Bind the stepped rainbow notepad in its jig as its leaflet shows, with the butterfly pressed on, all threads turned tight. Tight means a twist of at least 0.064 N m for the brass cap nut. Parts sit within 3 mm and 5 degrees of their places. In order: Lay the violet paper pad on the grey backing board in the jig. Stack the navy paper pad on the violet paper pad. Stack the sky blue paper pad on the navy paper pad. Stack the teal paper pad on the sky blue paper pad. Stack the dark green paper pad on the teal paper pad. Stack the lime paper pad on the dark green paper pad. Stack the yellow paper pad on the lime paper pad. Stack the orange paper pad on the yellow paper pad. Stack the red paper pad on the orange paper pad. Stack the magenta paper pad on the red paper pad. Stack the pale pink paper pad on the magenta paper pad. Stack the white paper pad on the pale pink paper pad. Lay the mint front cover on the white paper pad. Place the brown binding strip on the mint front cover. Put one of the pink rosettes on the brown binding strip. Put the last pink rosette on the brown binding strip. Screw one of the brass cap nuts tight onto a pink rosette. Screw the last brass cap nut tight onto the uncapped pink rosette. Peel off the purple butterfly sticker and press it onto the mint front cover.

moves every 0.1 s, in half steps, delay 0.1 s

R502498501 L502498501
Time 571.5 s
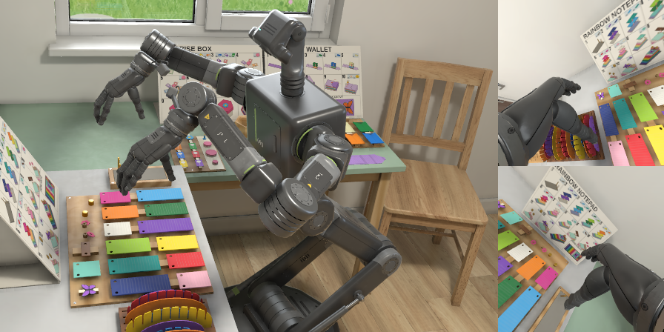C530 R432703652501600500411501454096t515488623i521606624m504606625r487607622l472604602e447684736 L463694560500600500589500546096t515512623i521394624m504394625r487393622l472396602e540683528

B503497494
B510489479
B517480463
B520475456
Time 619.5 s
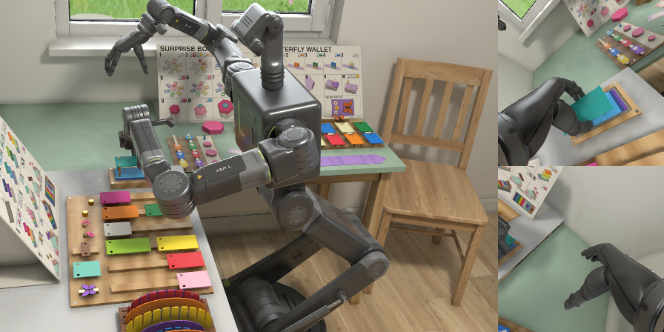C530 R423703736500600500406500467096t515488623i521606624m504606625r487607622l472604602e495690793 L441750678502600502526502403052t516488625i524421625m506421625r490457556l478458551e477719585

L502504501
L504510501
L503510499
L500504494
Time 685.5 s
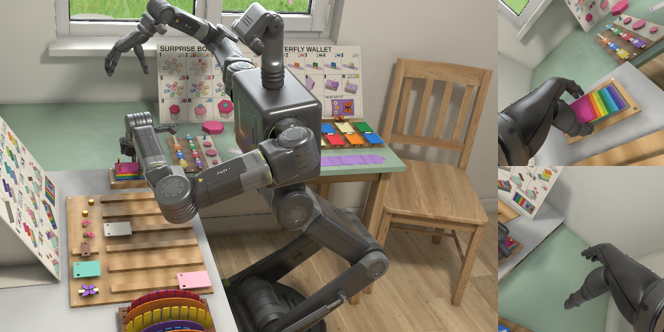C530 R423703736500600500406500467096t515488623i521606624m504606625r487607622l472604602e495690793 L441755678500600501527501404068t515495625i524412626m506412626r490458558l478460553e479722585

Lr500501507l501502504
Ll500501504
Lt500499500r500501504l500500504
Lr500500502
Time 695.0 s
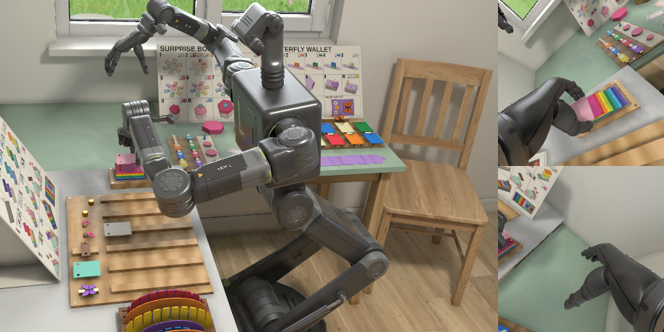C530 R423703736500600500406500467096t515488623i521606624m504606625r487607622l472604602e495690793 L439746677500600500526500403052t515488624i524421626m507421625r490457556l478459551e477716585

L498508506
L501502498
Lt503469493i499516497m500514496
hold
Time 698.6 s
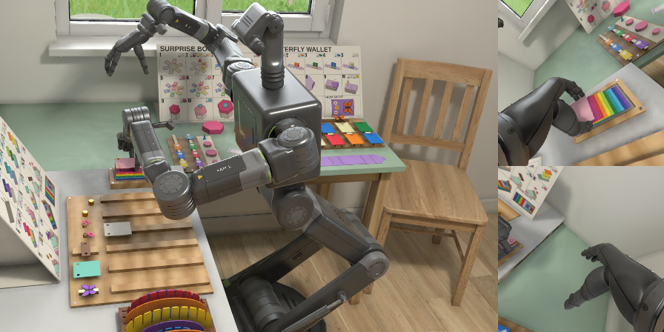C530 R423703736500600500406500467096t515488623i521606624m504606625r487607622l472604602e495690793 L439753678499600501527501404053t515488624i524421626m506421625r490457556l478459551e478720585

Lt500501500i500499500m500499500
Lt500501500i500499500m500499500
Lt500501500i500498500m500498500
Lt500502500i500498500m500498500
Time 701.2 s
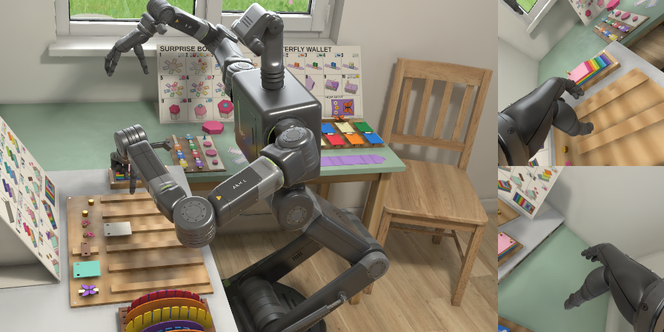C530 R423703736500600500406500467096t515488623i521606624m504606625r487607622l472604602e495690793 L441749636498600501527501404063t515492625i524414626m507414625r490460566l479461560e497720553

L509518391
L507516396e554494455
L506514409
L504510434
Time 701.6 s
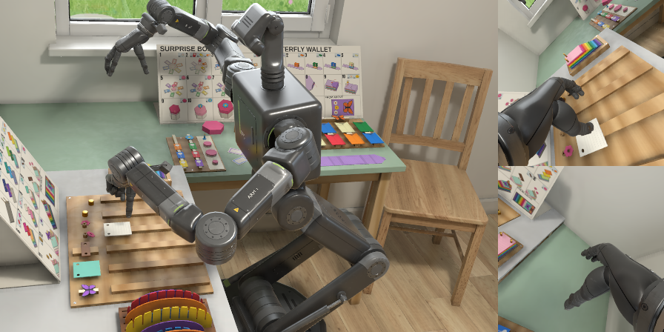C530 R423703735500600500406500467096t515488623i521606624m504606625r487607622l472604602e495690793 L442753614499600502527502404063t515492625i524414626m507414625r490460566l479461560e509720543

L503506461
hold
hold
hold
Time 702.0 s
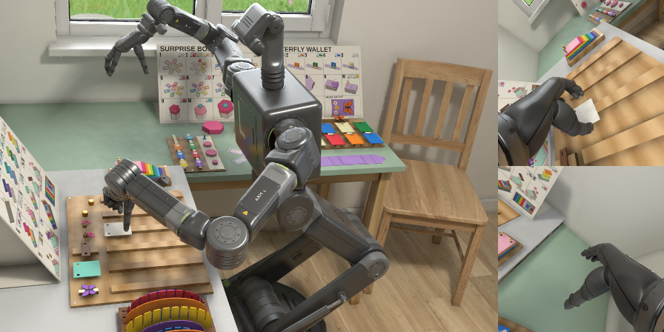C530 R423703736500600500406500467096t515488623i521606624m504606625r487607622l472604602e495690793 L443754607499600501527502404063t515492625i524414626m507414625r490460566l479461560e511720542

hold
L503514499
L502530501
L502532501
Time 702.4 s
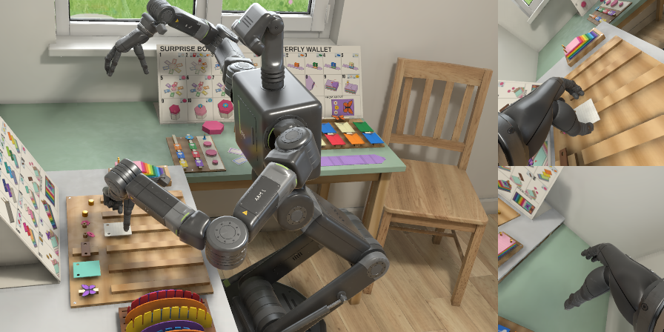C530 R423703736500600500406500467096t515488623i521606624m504606625r487607622l472604602e495690793 L443757607499600501527501404063t515492625i524414626m507414625r490460566l479461560e511721542

L501522498
L501516498
L503512499
hold
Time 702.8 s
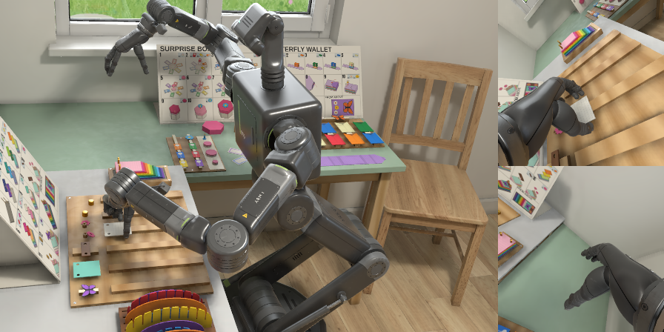C530 R423703736500600500406500467096t515488623i521606624m504606625r487607622l472604602e495690793 L443762607499600501527501404063t515492625i524414626m507414625r490460566l479461560e512723543

hold
hold
Lt500496500i500504500m500505500
Li500509500
Lt500496500m500505500
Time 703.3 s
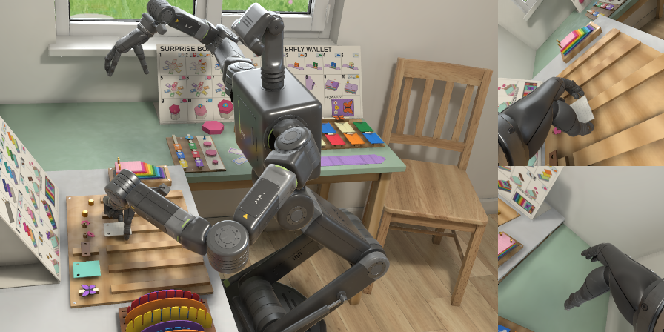C530 R423703736500600500406500467096t515488623i521606624m504606625r487607622l472604602e495690793 L443762607499600501527501404057t515490625i524418626m507417625r490460566l479461560e512723543

Lt500501500i500500499m500505500
Li500501500m500501500
Lt501486499i499507499m500505499r500500499l500500499
Lt502472495i499514498m499511497r500500497l500500497
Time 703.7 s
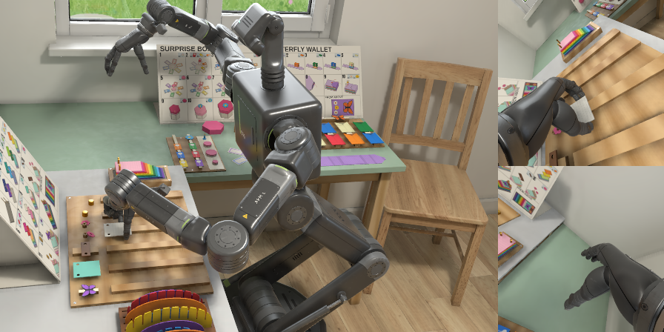C530 R423703736500600500406500467096t515488623i521606624m504606625r487607622l472604602e495690793 L443762607499600501527501404057t515491625i524420626m507420626r490460566l479461560e512723543

Lt503463492i498518497m499516496
Lt503465492r500500497l501500497
Lt503465491i498520496m500518495r500500497l501500497
Lr500500497
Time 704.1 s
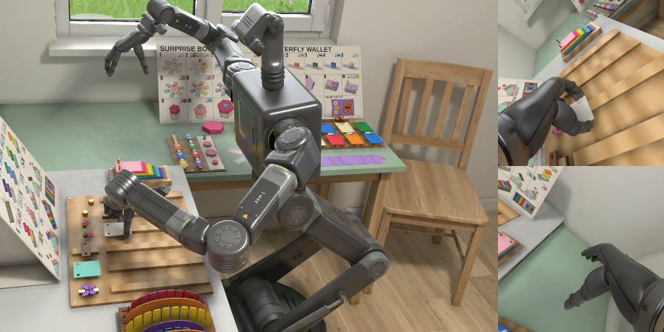C530 R423703736500600500406500467096t515488623i521606624m504606625r487607622l472604602e495690793 L443762607499600501527501404052t515487624i523421625m506421625r490460562l479461556e512723543

Lt502465491r500500497l500500498
Lt502466492r500500497l500500498
L501496498t502469493i499518497m499515496l500500498
L502480501t502471494i499517497r500499498l500499498
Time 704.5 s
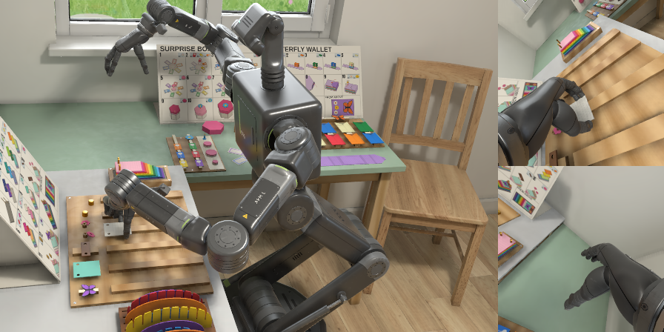C530 R423703736500600500406500467096t515488623i521606624m504606625r487607622l472604602e495690793 L443762607499600501527501404052t515488624i523421625m507421625r491460559l479461554e512723543

L501464509t502474495i499515498m499513497
L499458540t501475496i499514498m500512497r499499499l500499499
L497462575t501476496r499499499l500499499
L495466598t501477496e440488538
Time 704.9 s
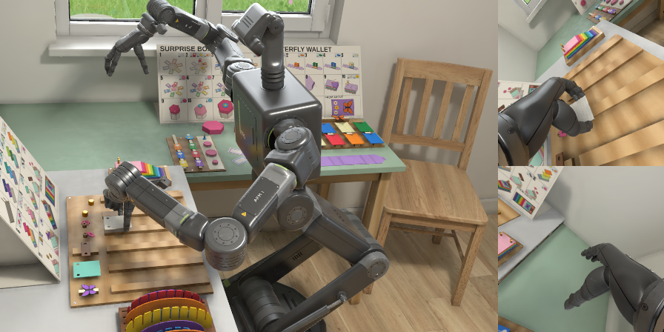C530 R423703735500600500406500467096t515488623i521606624m504606625r487607622l472604602e495690793 L442756613499600501527502404053t515488624i524421625m507421625r490459557l479460552e507721545

L493470606t502476496r500499499l500499499e437488546
L495472606t503471495i498515498m499514497r500498499e437490554
L495474606t503467493i498518497m499516496e437490560
L494474608t503466493
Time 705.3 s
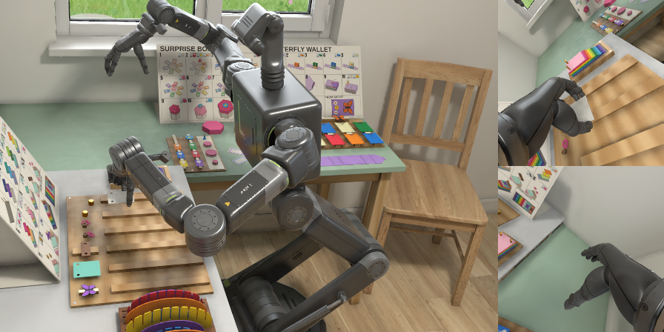C530 R423703736500600500406500467096t515488623i521606624m504606625r487607622l472604602e495690793 L441750635500600501527501404052t514488624i524421625m507421625r490458556l478458551e494719556

L494474608
L493476610
L493482610t503467493m499515496
L495490604t503468493i499517497
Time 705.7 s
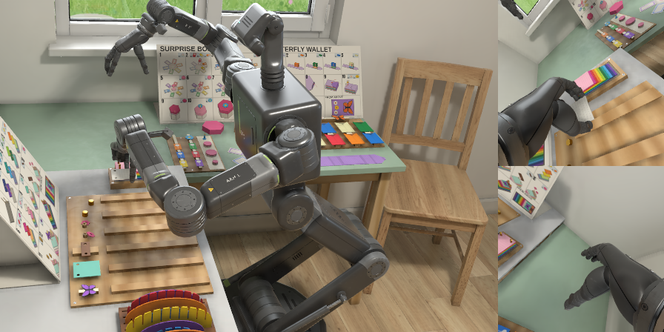C530 R423703736500600500406500467096t515488623i521606624m504606625r487607622l472604602e495690793 L439745661500600501527501404052t514488624i524422625m506421625r490457556l478458551e482716573

L496496596t503470494i499516497m499514497
L497506569
L499514538t503471495m500513497
L501512515
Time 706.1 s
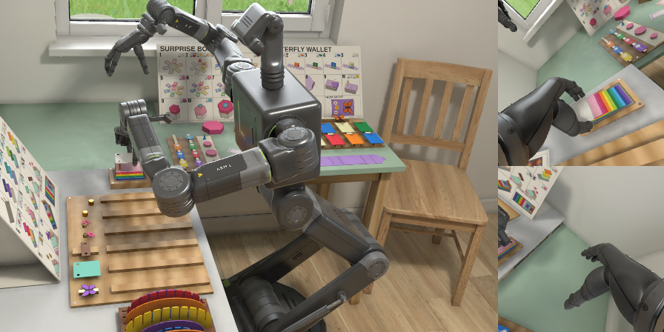C530 R423703736500600500406500467096t515488623i521606624m504606625r487607622l472604602e495690793 L438746676500600501527501404052t514488624i524422625m506421625r490457556l478458551e477716585

L503504503
Lt503472495i498515498
hold
Lt503471495
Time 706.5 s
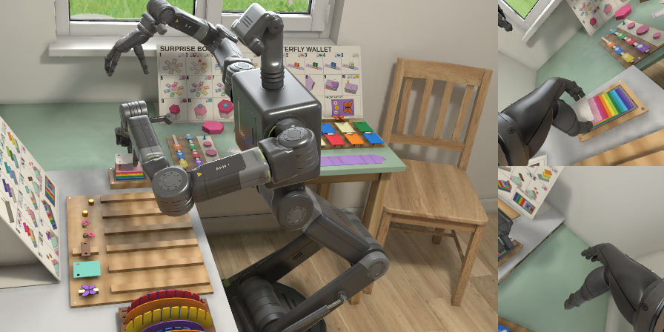C530 R423703735500600500406500467096t515488623i521606624m504606625r487607622l472604602e495690793 L438747677499600501527501404052t515489624i524422626m507421625r490457556l478458551e477717585

hold
hold
L500502500
L500504500500498500500
L502508501
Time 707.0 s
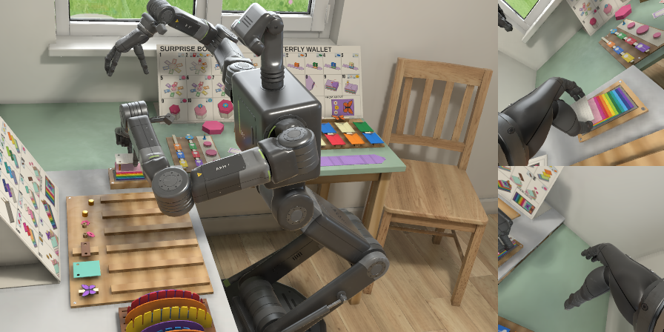C530 R423703736500600500406500467096t515488623i521606624m504606625r487607622l472604602e495690793 L437748677499600501527501404052t515489624i524421626m507421625r490457556l478458551e477717585

L504510499
L503508499
hold
hold
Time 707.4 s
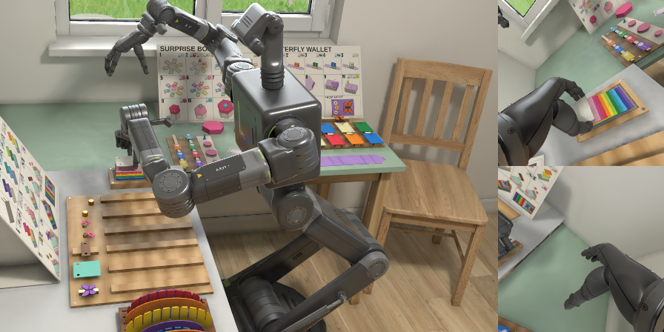C530 R423703736500600500406500467096t515488623i521606624m504606625r487607622l472604602e495690793 L437750677499600501528501404052t515489624i524421626m507421625r490457556l478458551e477718585

hold
L504502501
L504506501
L501504498
L500502494
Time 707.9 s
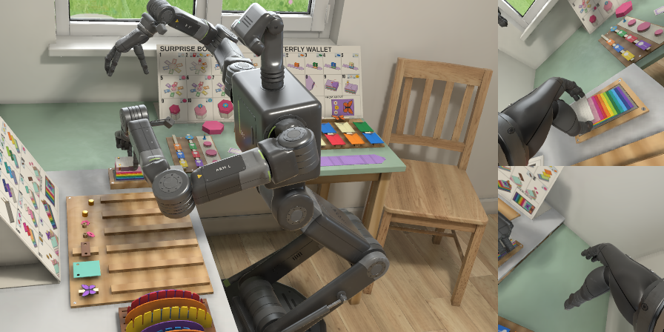C530 R423703736500600500406500467096t515488623i521606624m504606625r487607622l472604602e495690793 L438751678500600501528501404052t515489624i524421626m507421625r490457556l478458551e477719586

L501500496
L502500501
L502500501
hold
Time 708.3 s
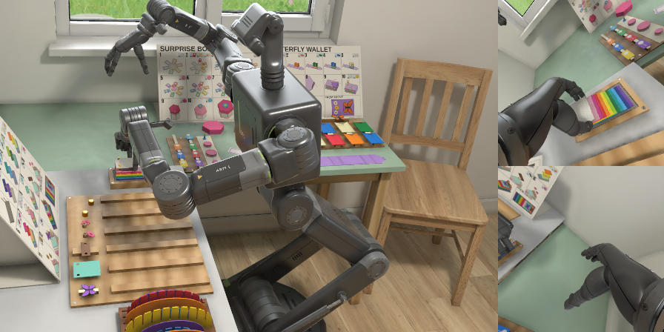C530 R423703736500600500406500467096t515488623i521606624m504606625r487607622l472604602e495690793 L437751678500600501528501404052t515488624i524421626m507421625r490457556l478458551e477719585

Lt502470494i499516497
hold
hold
L500496500
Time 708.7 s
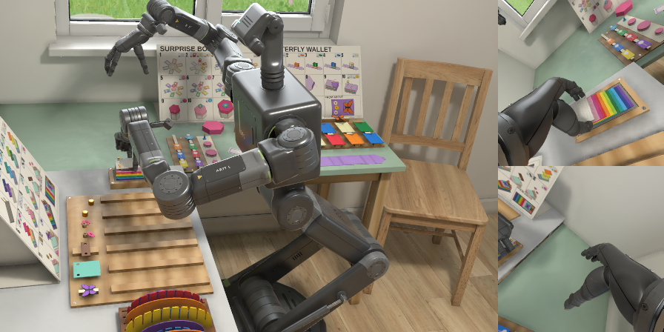C530 R423703736500600500406500467096t515488623i521606624m504606625r487607622l472604602e495690793 L437751678500600501528501404052t515488624i524422626m507421625r490457556l478458551e477719585

L500494500
L501494498
L504496495t502471495
L506498496
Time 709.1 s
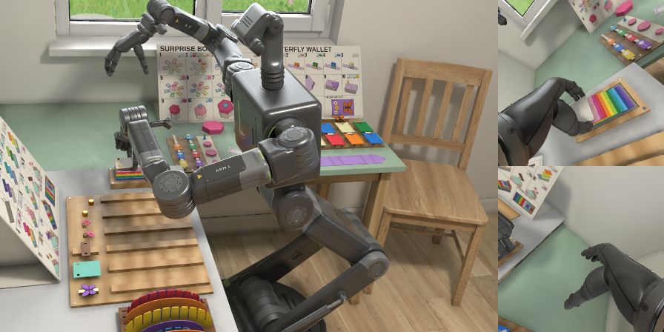C530 R423703736500600500406500467096t515488623i521606624m504606625r487607622l472604602e495690793 L437751677499600501528501404052t515489624i524422626m507421625r490457556l478458551e477719585

hold
L504498501
L503498503
L502500501
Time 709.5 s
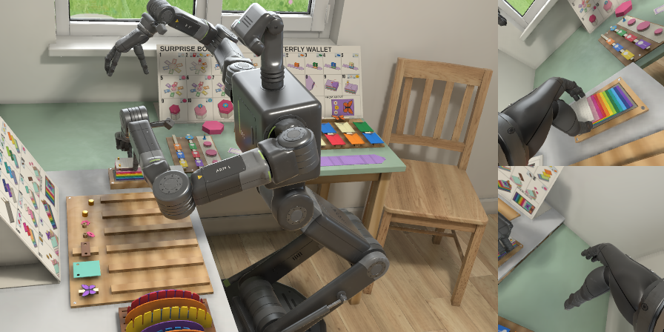C530 R423703736500600500406500467096t515488623i521606624m504606625r487607622l472604602e495690793 L438751678499600501528501404052t514489624i524422626m507421625r490457556l478458551e477719585

L501500498t503470494
Le497492501
hold
hold
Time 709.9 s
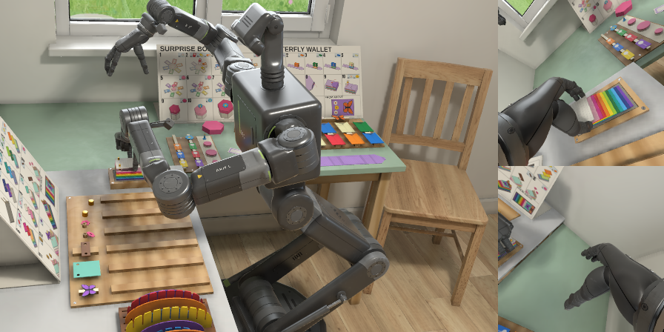C530 R423703736500600500406500467096t515488623i521606624m504606625r487607622l472604602e495690793 L438751678499600501528501404052t514489624i524422626m507421625r490457556l478458551e477718585

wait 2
L500498500
L500496500
L501496498
L504496495
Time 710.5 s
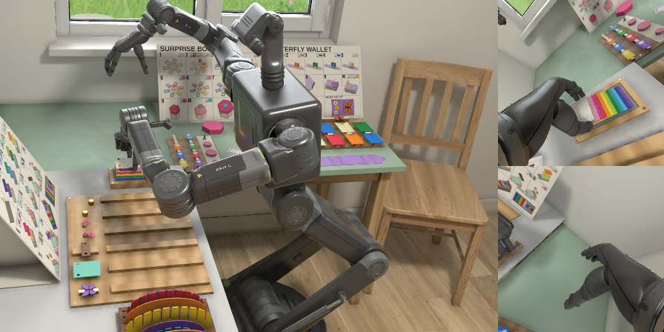C530 R423703736500600500406500467096t515488623i521606624m504606625r487607622l472604602e495690793 L437751678500600501528501404052t515489624i524422626m507421625r490457556l478458551e477718585

L506498496
L507498498
L506498502
L503498503
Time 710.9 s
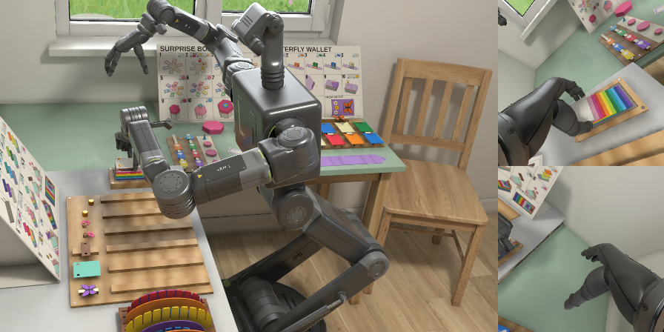C530 R423703736500600500406500467096t515488623i521606624m504606625r487607622l472604602e495690793 L438751677499600501528501404052t514489624i524422626m507421625r490457556l478458551e477718585

L501498503
L501500498
hold
hold
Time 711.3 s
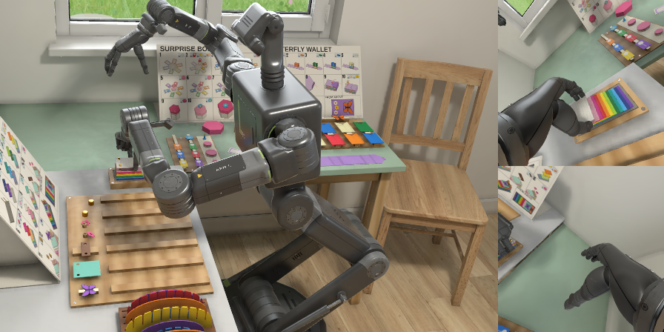C530 R423703736500600500406500467096t515488623i521606624m504606625r487607622l472604602e495690793 L438751678499600501528501404052t515489624i524422626m507421625r490457556l478458551e477719585

L501498498
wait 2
L503506499
L503512499498500499500t503478497i498512498m499510498
L503510499t501492500i499504500m500503500
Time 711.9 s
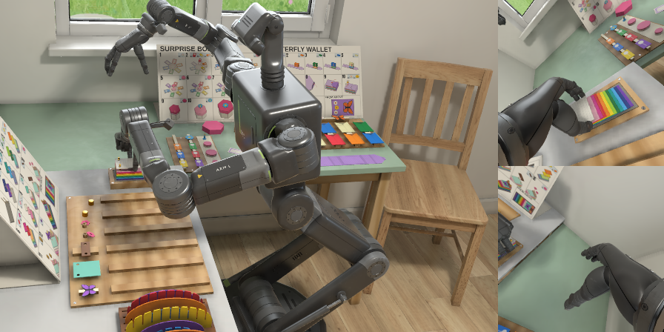C530 R423703736500600500406500467096t515488623i521606624m504606625r487607622l472604602e495690793 L438752677500600501528501404052t515489624i524422626m507421625r490457556l478458551e477719585

Lt500501500i500499500m500499500
Lt500501500i501499500m500499500
Lt500501500i501498500m500498500
L501498498t500502500i500498500m500498500
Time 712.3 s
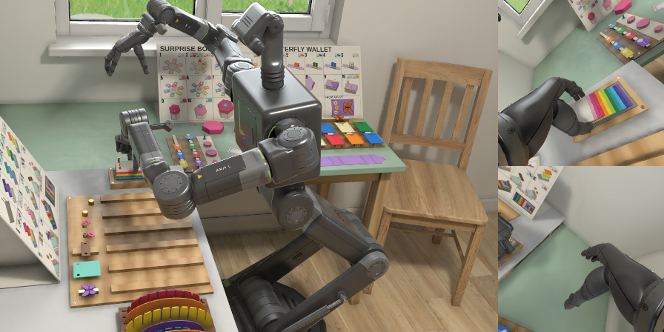C530 R423703736500600500406500467096t515488623i521606624m504606625r487607622l472604602e495690793 L438753677500600500528500404058t515492625i525419626m507419626r490457556l478458551e477719585

Lt500505500i500494500m500494500r500501501l500501501
Li499493500m500494500r500503503
Lt500502500r500502506l501502505
Ll501501504
Lt500499500r500500503l501502504
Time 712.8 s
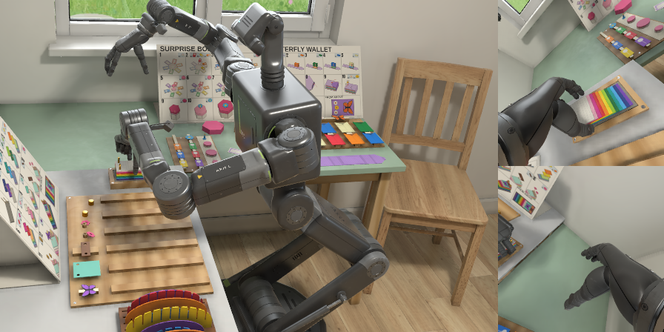C530 R423703736500600500406500467096t515488623i521606624m504606625r487607622l472604602e495690793 L438753677500600500528500404068t515495625i524412626m507413626r490460561l479460555e477719585

Lr500500502l500500504
Lr500500502l500500504
Lr500500502
Lr500500502
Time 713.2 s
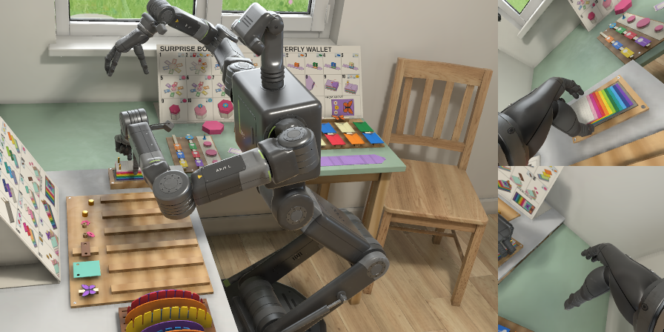C530 R423703736500600500406500467096t515488623i521606624m504606625r487607622l472604602e495690793 L438753677500600500528500404067t515494625i524412626m507413626r490460564l478461559e477719585

Lr500500502
L503488499
L503472499
L500460481t500499500i500499500m500501500
L499458449t501491500i500503500m500505499r500500499l500500499
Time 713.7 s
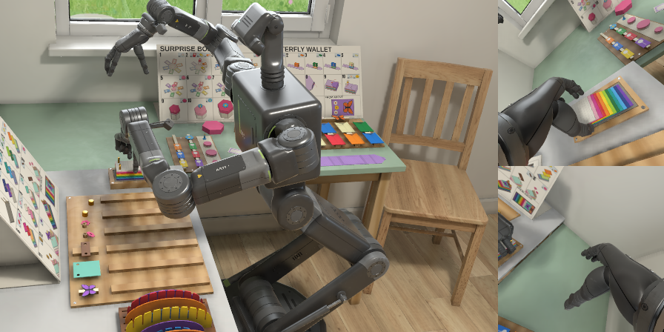C530 R423703736500600500406500467096t515488623i521606624m504606625r487607622l472604602e495690793 L438750677500600500528500404067t515494625i524412626m507413626r490460566l479461560e477717585

L497468418t500498500i500501500m500501500r500500501l501500500
L497486399503502499500t500493500i500503500m500504500r499500500
L495500392t500503500i500501500m500498500r500500501
L496506391
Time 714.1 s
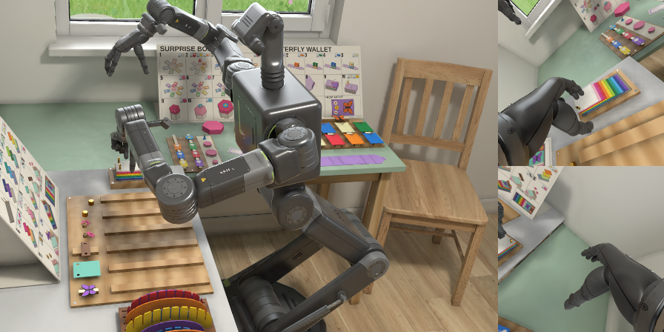C530 R423703735500600500406500467096t515488623i521606624m504606625r487607622l472604602e495690793 L436745657500600502527502404058t515489625i524414626m507416625r490460566l479461560e483717570

L495508392e542500434
L495510392
L494510390
L496510391
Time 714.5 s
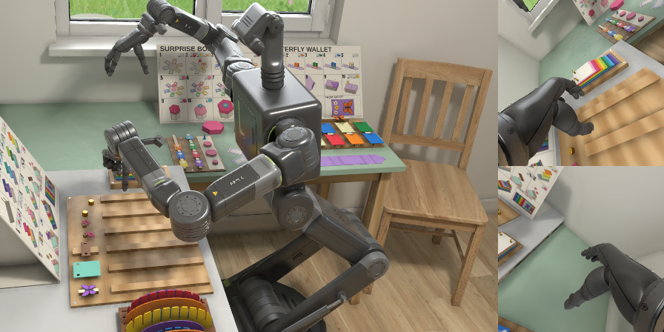C530 R423703736500600500406500467096t515488623i521606624m504606625r487607622l472604602e495690793 L435748634500600502527502404063t515492625i524415626m507414625r490460566l479461560e493718557

L496508391
L496508391
L494510390
L495510392
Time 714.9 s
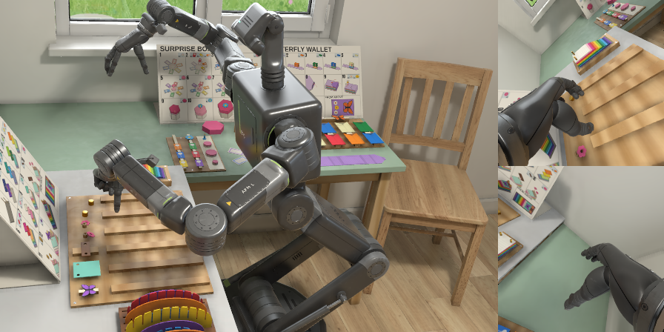C530 R423703735500600500406500467096t515488623i521606624m504606625r487607622l472604602e495690793 L434749614500600502527502404063t515492625i524415626m507414625r490460566l479461560e502718548

L495510392e531490471
L496508391e528486474
L495508392
L495508392
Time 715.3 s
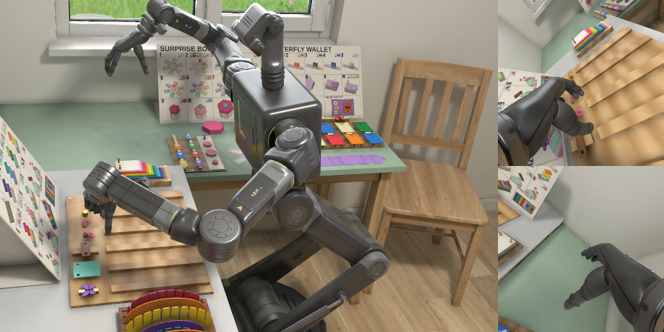C530 R423703735500600500406500467096t515488623i521606624m504606625r487607622l472604602e495690793 L432752591500600502527502404063t515492625i524415626m507414625r490460566l479461560e508716543

L495510394
L496508397499502502500
L498506415
L498504438
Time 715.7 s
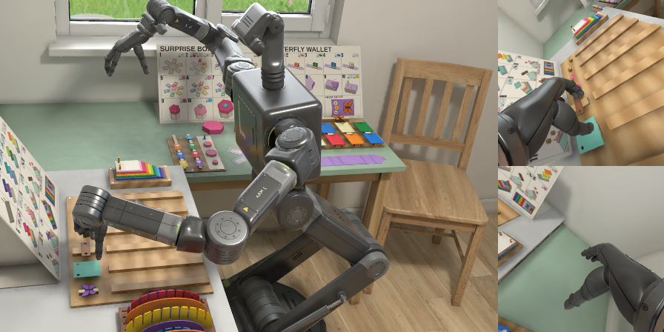C530 R423703735500600500406500467096t515488623i521606624m504606625r487607622l472604602e495690793 L431754568500600502526502404063t515492625i524415626m507414625r490460566l479461560e510715541

L500502464498500499500
hold
hold
L502498501
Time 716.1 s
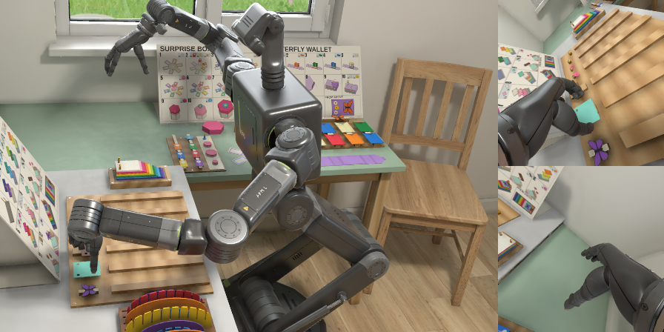C530 R423703735500600500406500467096t515488623i521606624m504606625r487607622l472604602e495690793 L431755563500600502526502403063t515492625i524415626m507414625r490460566l479461560e509715541

hold
hold
hold
L502514501
L502528501
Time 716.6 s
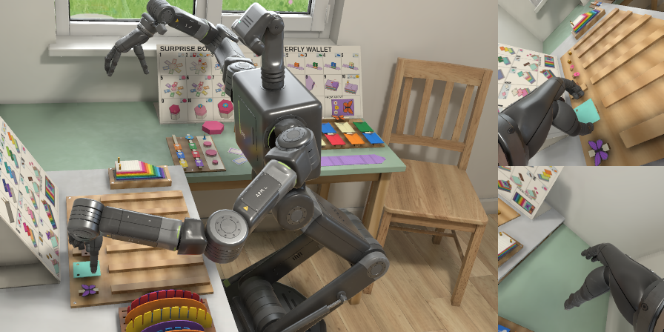C530 R423703735500600500406500467096t515488623i521606624m504606625r487607622l472604602e495690793 L431756563500600501526501403063t515492625i524415626m507414625r490460566l479461560e509715541

L503530499
L503522499
L503514499
L503510499e501498498
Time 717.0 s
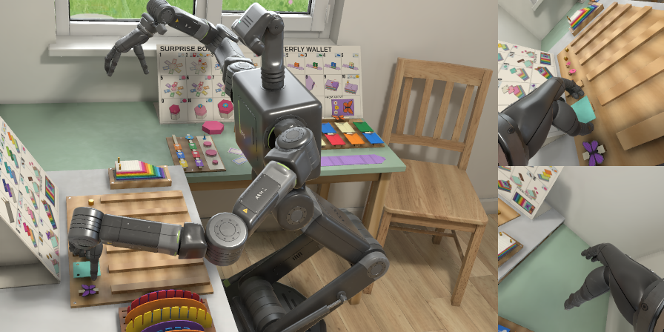C530 R423703735500600500406500467096t515488623i521606624m504606625r487607622l472604602e495690793 L431762563500600501526501403063t515492625i524415626m507414625r490460566l479461560e510718542

L503506499
hold
hold
hold
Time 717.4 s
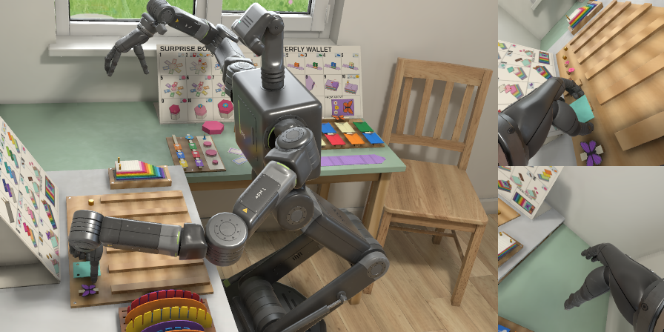C530 R423703735500600500406500467096t515488623i521606624m504606625r487607622l472604602e495690793 L431762563500600501526501403063t515492625i524415626m507414625r490460566l479461560e510717542

Lt500496500i500504500m500504500
Lt500492500i500503500r500500499l500500499
Lt500499500i500501500m500502500r499500500l500501500
Lt500496500i500502500m500502500r499500500l500501500
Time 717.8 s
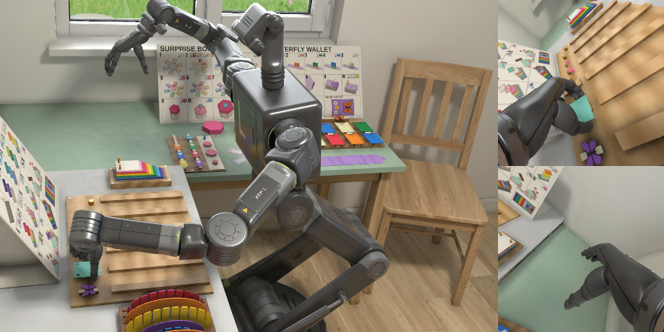C530 R423703735500600500406500467096t515488623i521606624m504606625r487607622l472604602e495690793 L431762563500600501526501403056t515488625i524417626m507417625r489460566l479461560e510717542

Lt500489499i500507499m500506499r500500498l500500498
Lt501480497i499510499m499510498r501500497l501500497
hold
Lt501485498m500508499r500500497l501499497
Lt501490499i500506500m500506500r500500497l501500497
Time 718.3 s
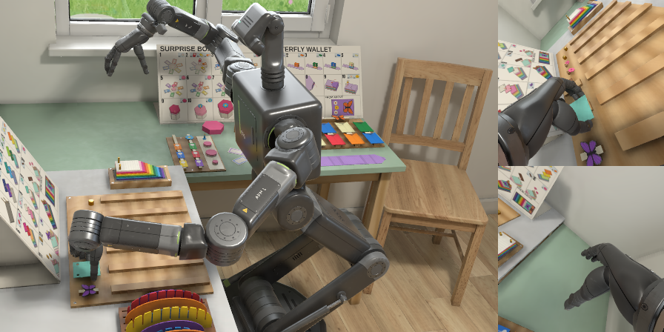C530 R423703735500600500406500467096t515488623i521606624m504606625r487607622l472604602e495690793 L431762563500600501526501403053t515486624i523419625m506418625r491460563l479461556e510717542

hold
Lt501483497i500510499m500509498r500500497l500500498
Lt501475495i499513498m500513497
Lt502467492i499518497m500517495r499499498l500499498
Lt502466492r499499498
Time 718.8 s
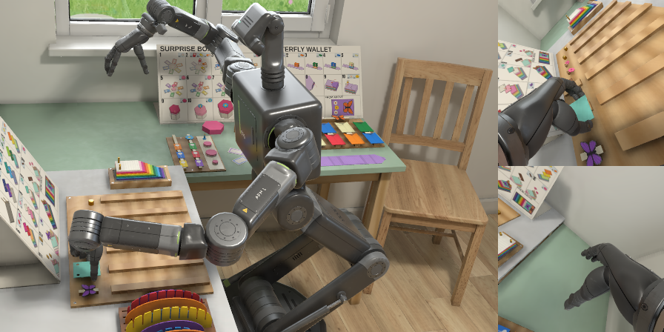C530 R423703735500600500406500467096t515488623i521606624m504606625r487607622l472604602e495690793 L431762563500600501526501403053t515487624i524419625m507419625r491460559l479461553e510717542

Lt503464491i498519497m499518496l500499499
Lr500499498l500499499
hold
hold
